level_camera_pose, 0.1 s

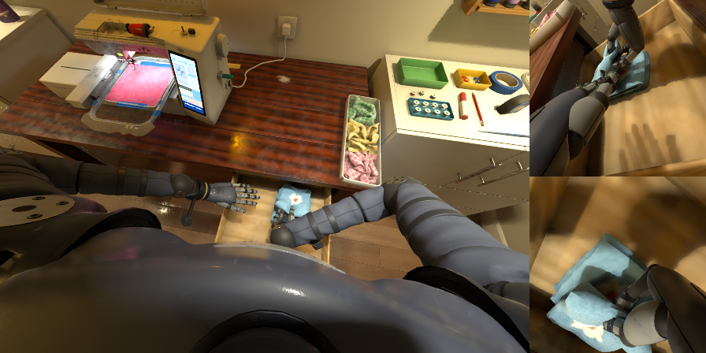R 103 707 177, 26 44 86, -13 90 -42, 0, tips 17 36 125, 22 52 126, 8 50 125, -13 47 122, -28 49 109. L -128 685 196, 10 100 1, -99 10 -8, 29, tips 56 -104 74, 27 -142 99, 4 -153 102, -18 -145 97, -40 -123 85. Base. Camera 803, 0 91 42, 100 0 0
R526677294526544586487590458000t500500500i500500500m500500500r500500500l500500500 L468671299510600501401510492029t500500500i500500500m500500500r500500500l500500500 B500500500

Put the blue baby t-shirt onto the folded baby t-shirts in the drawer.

R525679292526547585487588455000t503540479i495475488m498490494r500501500l500501500 Li500498497
